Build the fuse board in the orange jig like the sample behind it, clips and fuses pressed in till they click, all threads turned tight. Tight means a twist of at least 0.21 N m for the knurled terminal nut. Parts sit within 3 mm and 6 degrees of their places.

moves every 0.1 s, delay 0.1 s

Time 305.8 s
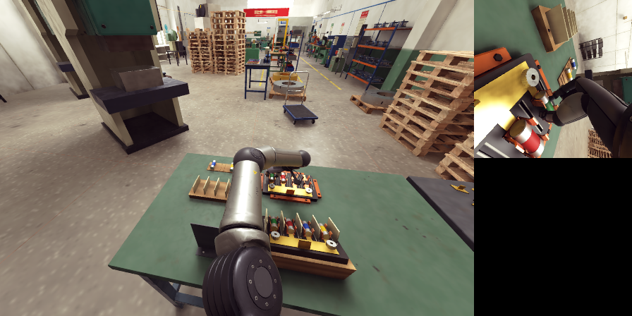C538 R542642390507593536402500520014t512521605i513556606m506538553r491536547e506574334 E420538

R463469513r501498506
R446480519m500500505r501499505e465485498
R437488522499500500500m500499504r500500504
R433494523m500499504
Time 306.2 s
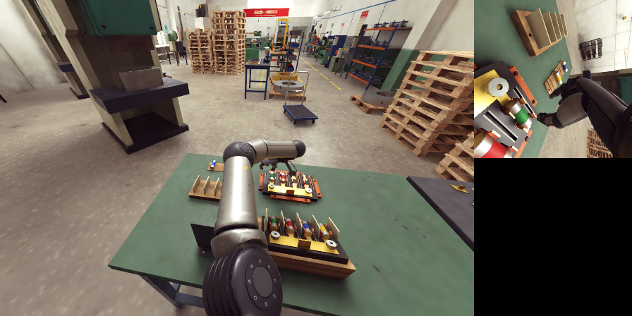C538 R533632394507593536402500519023t512515605i513564606m506538558r492534553e498568334 E420538

R432495523499499500500
R432496523
R432495524
R432495524
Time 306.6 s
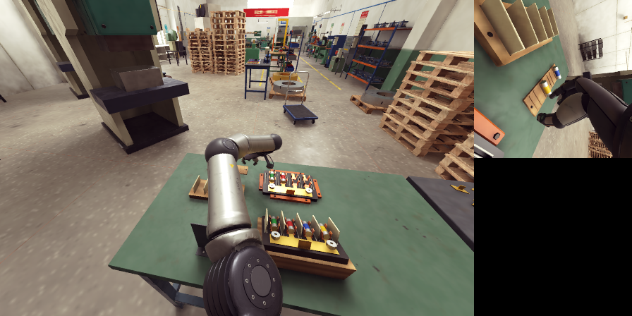C538 R512630402507593535402500519023t512515605i513564606m506537562r491534555e487565332 E420538

R432495524
R432495524499499501500e484509496
R433495524
R433496523
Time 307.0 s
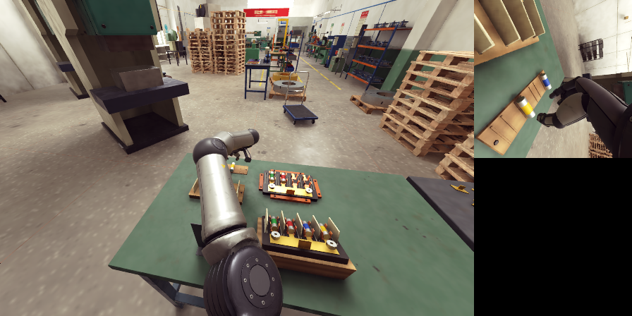C538 R489629410507594535402500518023t512515605i513564606m506537562r491534555e480564330 E420538

R436498522
R450507517
R468516511
R486516505
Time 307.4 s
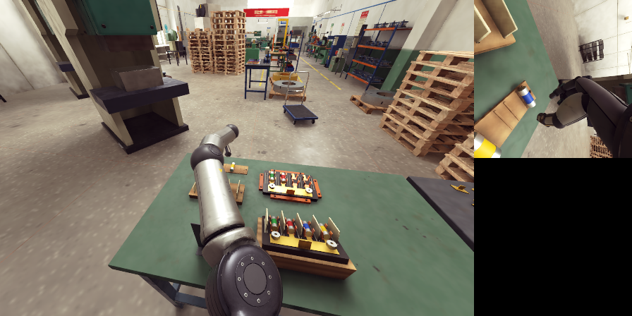C538 R468629418506594534402500518023t512515605i513564606m506537562r491534555e478570330 E420538

R495509501
hold
hold
hold
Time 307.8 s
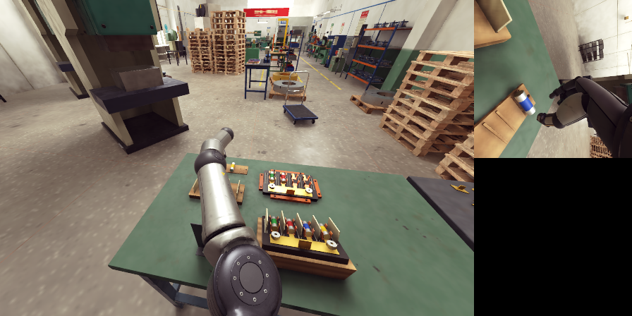C538 R464633419506594534402500518023t512515605i513564606m506537562r491534555e479574331 E420538

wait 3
R501499498
R501499497
hold
hold
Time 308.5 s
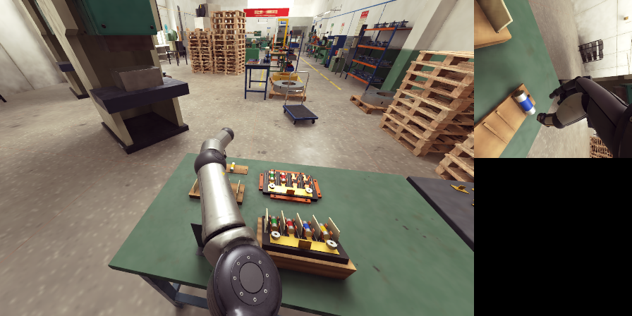C538 R465633419506594534402500518023t512515605i513564606m506537562r491534555e479574331 E420538

hold
hold
R501509497
R501519496
R501528496
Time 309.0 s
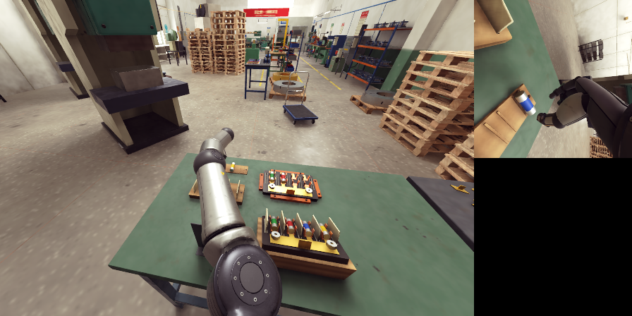C538 R464634419506594534402500518023t512515605i513564606m506537562r491534555e479574331 E420538

R500530497
R500527498
R500521499
R500513499
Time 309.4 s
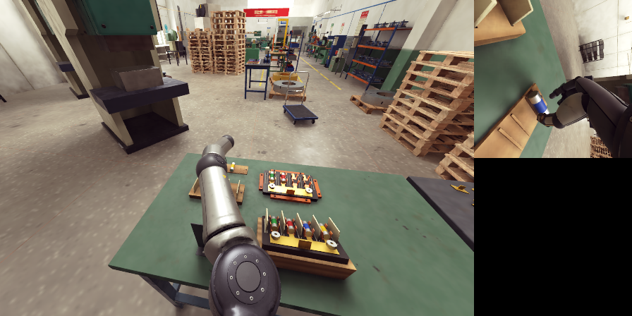C538 R465643418506594534402500518023t512515605i513564606m506537562r491534555e480579331 E420538

hold
R500501498
hold
hold
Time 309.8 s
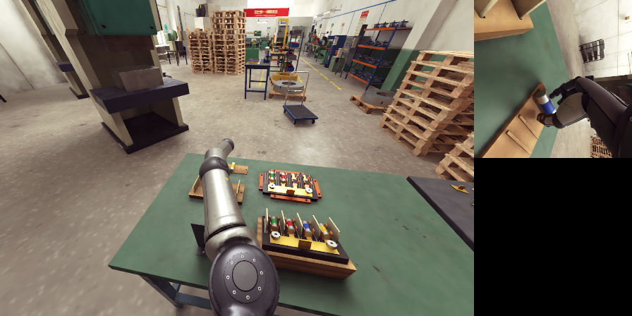C538 R465647418506594534402500518023t512515605i513564606m506537562r491534555e481582332 E420538

hold
Rt500506500i500493500
hold
Ri500493500
Rt500505500i500492500
Rt500505500i500493500
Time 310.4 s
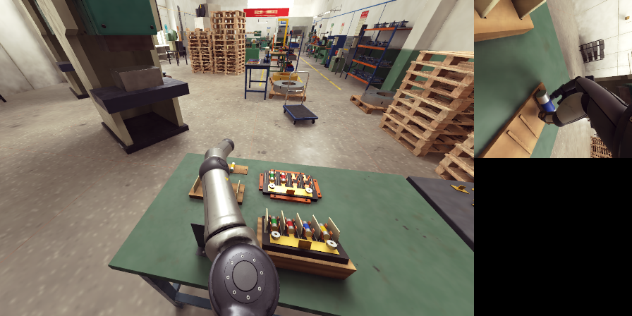C538 R465647418506594534402500518015t512520605i513557606m506537562r491534555e481582332 E420538

Rt500505500i500497499
Rt500502500
Rt501505498i502490497
Rt501510497i502484496m500500497r500500498
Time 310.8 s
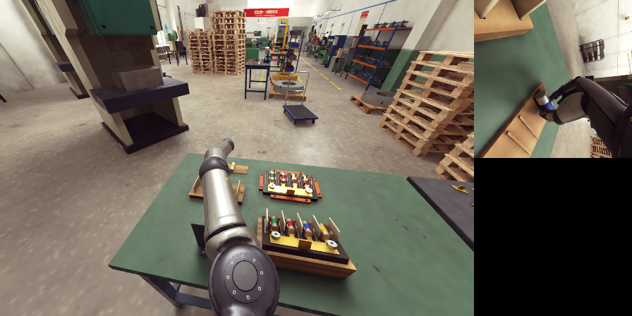C538 R465647418506594534402500518010t512523605i512555606m506537562r491534555e481582332 E420538

Rt501514495i503481494
Rt501514496r500500498
Rm500500497r500500498
Rr500500498
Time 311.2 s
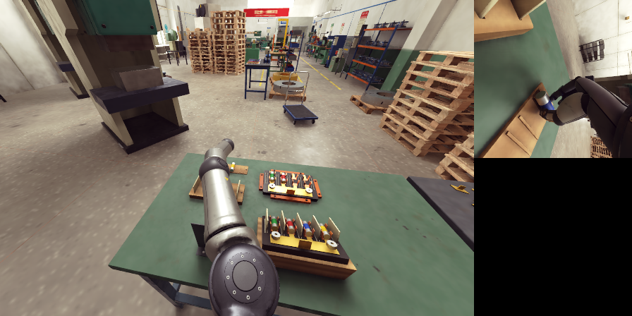C538 R465647418506594534402500518008t512524604i513552606m506537559r491534553e481582332 E420538

Rm500500497r500500498
hold
Rm500500497r500500498
R501496498
R502483498m500500498r500501498e495493500
R506469496
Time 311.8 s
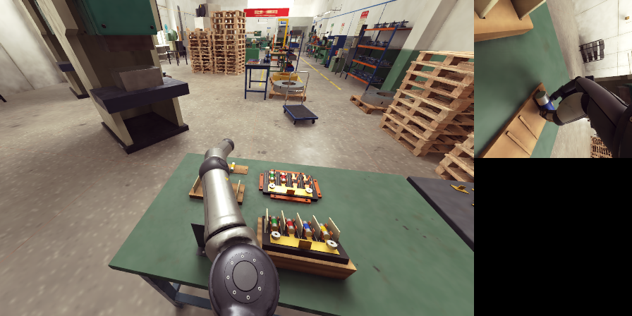C538 R465647418506594534402500518008t512524604i513552606m506537555r491534550e481582332 E420538

R522467491m500501499r500501498
R543474484
R560485479
R568490477e510483501
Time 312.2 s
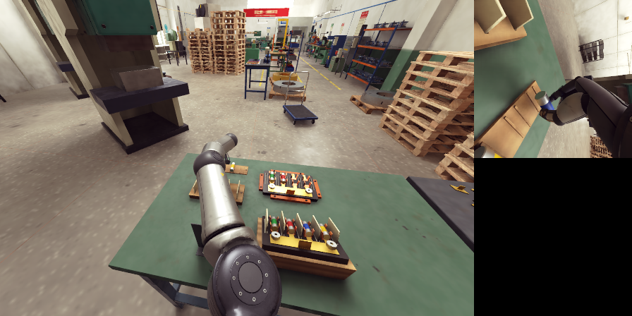C538 R471638416506594534402500518009t512523604i513552606m506538553r491535548e479574331 E420538

R570493477
R570493477
R569493477
R570494476
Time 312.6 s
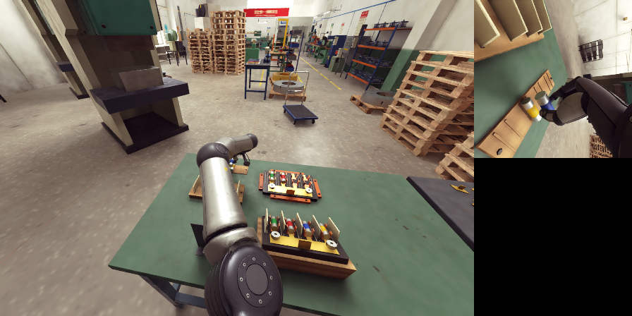C538 R493635409506594534402499518009t512523604i513552606m506538553r491535547e483568331 E420538

R570494476500501499500
R570494477
R569493477
R569494477501500500500
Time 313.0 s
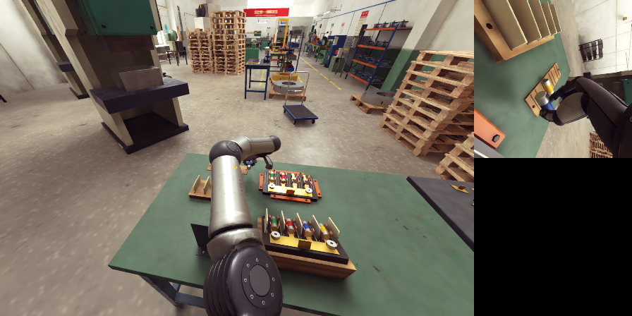C538 R517634402506594534402500518009t512523604i513552606m506538553r491535547e491568333 E420538

R569494477501500500500
R569494477
R569493477
R569493477
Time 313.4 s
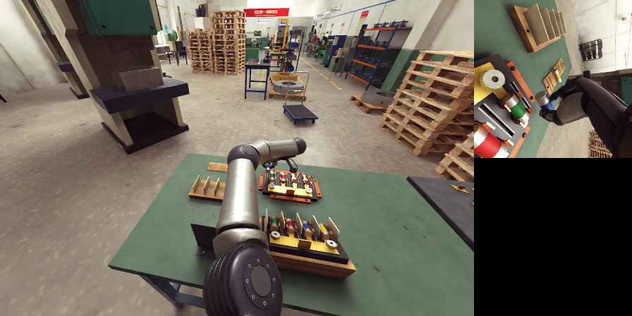C538 R540632395506594535402500519009t512523604i513552606m506538553r491535547e504573334 E420538

R569494477
R565497478
R548508483501501500500
R528517488
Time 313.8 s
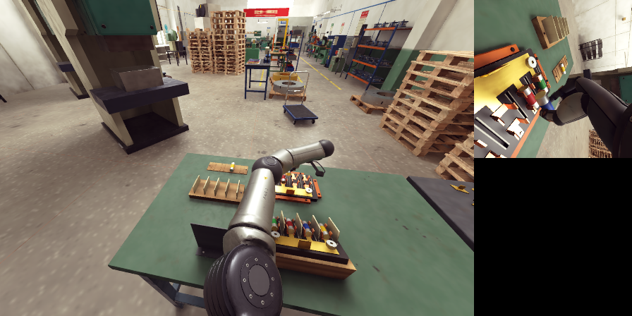C538 R563630387506594535402500518009t512523604i513552606m506538553r491535547e522582330 E420538

R510517495
R501510498
R499503499500500499500
hold
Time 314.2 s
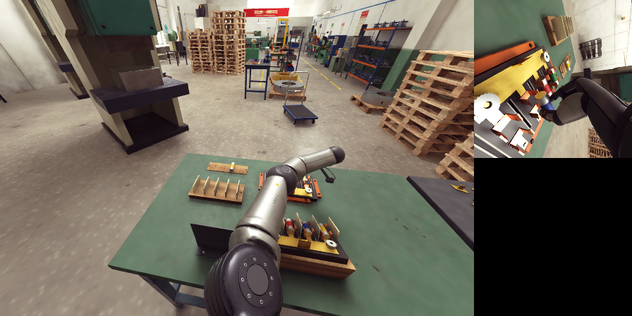C538 R570635385506593535402499519009t512523604i513552606m506538553r491535547e530585327 E420538

hold
hold
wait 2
R497498500
hold
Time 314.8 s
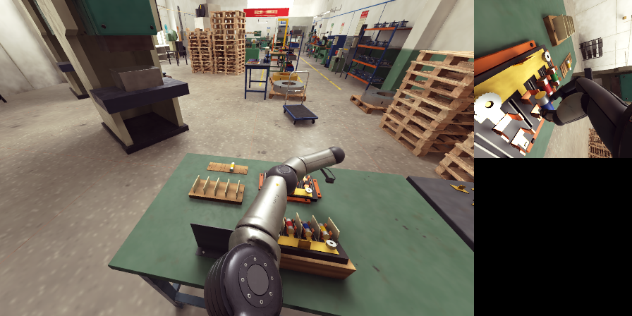C538 R570635385507593535402500519009t512523604i513552606m506538553r491535547e530585327 E420538

hold
R498499499
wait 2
Rt503515496i503484495r500501499
hold
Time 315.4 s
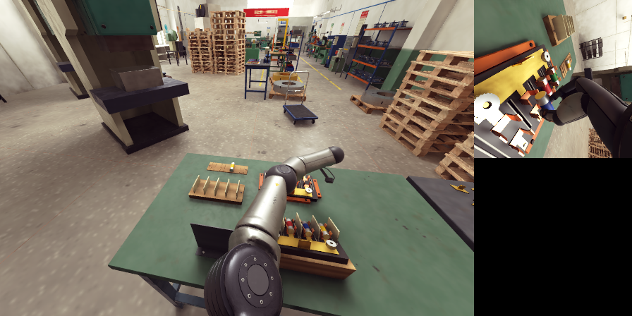C538 R570635385507593535402500519009t512523604i513552606m506538553r491535547e530585327 E420538

hold
hold
hold
R498504499501500500500
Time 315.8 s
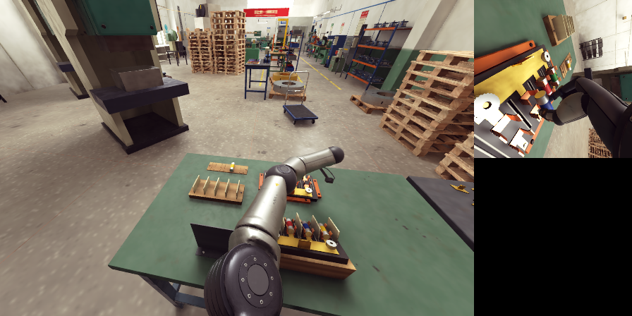C538 R570635385507593535402500519009t514523604i514552606m506538553r491536546e530585327 E420538

R497510499
R497514499
R498515499
R499514499
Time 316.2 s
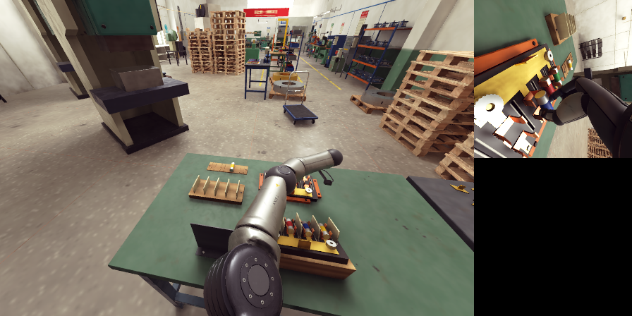C538 R569639385507593536402500519009t514523604i514552606m506538553r491536546e530586327 E420538

R499513499
R499509499
R498505499
hold
